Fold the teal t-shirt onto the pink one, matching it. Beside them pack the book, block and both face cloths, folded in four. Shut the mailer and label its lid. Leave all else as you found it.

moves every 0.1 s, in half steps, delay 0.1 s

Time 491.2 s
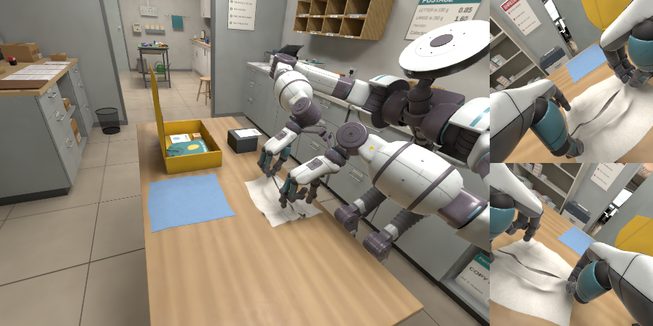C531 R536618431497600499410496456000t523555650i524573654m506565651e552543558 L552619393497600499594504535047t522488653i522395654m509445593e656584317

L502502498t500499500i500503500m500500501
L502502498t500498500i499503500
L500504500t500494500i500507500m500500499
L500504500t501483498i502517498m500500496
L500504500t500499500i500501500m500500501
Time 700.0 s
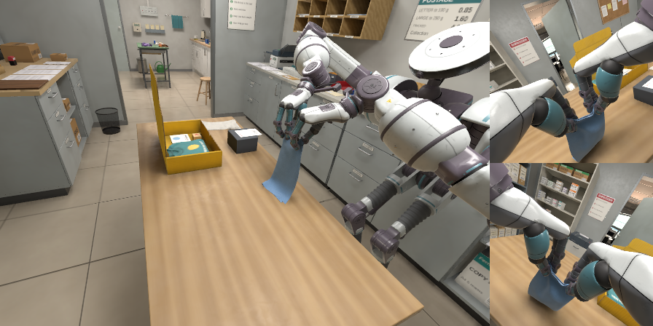C531 R544580439491596472421476444000t520550653i531564655m504563654e587508581 L551580423474596513595524519000t519450654i530435656m505435654e653574330

R459438486 L459438480
R457438486 L457436480
R453438483e499484476 L455436477500498498500e479458515
R451438481502502498500e495486474 L453434477
R449436481 L451434477
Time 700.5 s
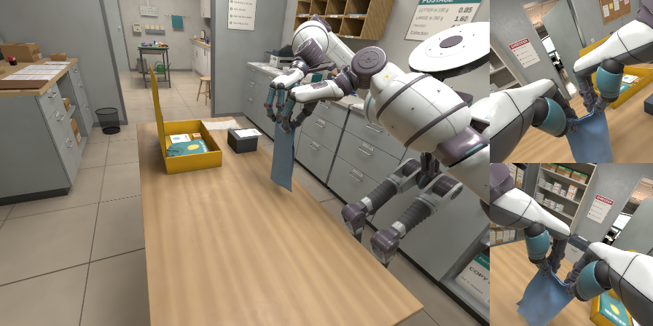C531 R534563434492596473421477444000t520550653i531564655m504563654e588500575 L540564418476596513596522519000t519450654i530435656m505435654e646565334

R447436479 L451436475500500500500
R445436479500500500500 L449434473
R447440481 L449438475500500500500
R465464488 L467462484
R486488497
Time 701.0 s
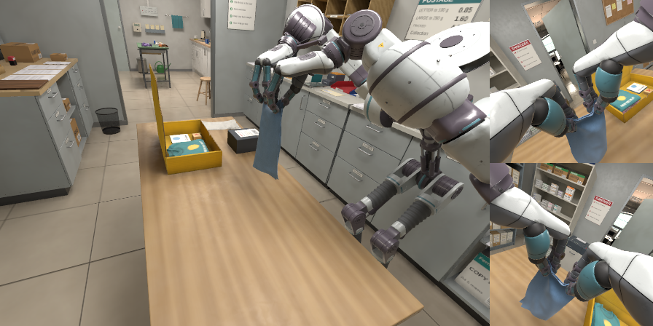C531 R520546428494596474420479444000t520550653i531564655m504563654e586497566 L527547412477596513596520519000t519450654i530435656m505435654e639555341

hold
L502496498
R498500504502500500500
hold
hold
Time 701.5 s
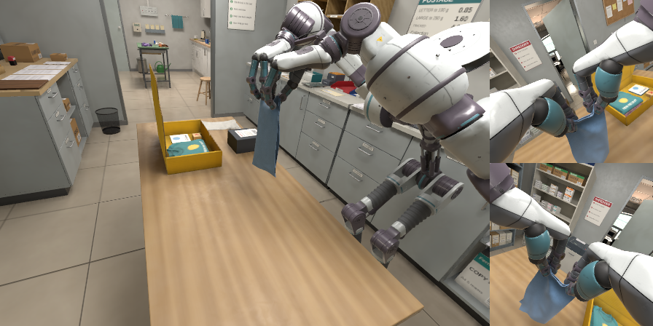C531 R519545428493596474420479443000t520550653i531564655m504563654e586497565 L526545412477596513596521519000t519450654i530435656m505435654e639554341

hold
hold
hold
hold
hold
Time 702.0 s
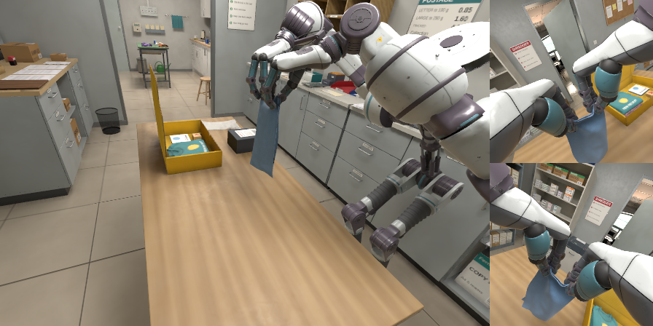C531 R519545428493596474420479443000t520550653i531564655m504563654e586497564 L526545412477596513596521519000t519450654i530435656m505435654e639555341

hold
B500498500
B500495500
B500492500
B500489500
